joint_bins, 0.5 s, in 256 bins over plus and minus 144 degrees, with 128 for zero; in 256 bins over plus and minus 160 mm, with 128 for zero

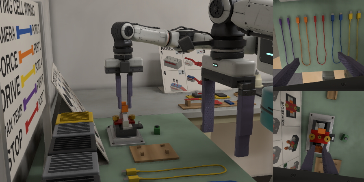R joints 90 37 -80 74 87 -100 122, 560 -249 129, 0 0 -100, -100 -9 0, 23. L joints 103 58 -84 120 -76 101 -107, 373 240 181, 0 0 -100, 17 -99 0, 128. Torso joints 333. Base. Camera 596 852 420, -7 -97 -21, -100 8 -2

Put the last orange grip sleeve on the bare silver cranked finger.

128 128 127 128 128 128 128 73 128 128 128 128 128 128 128 255 127 128 128 128
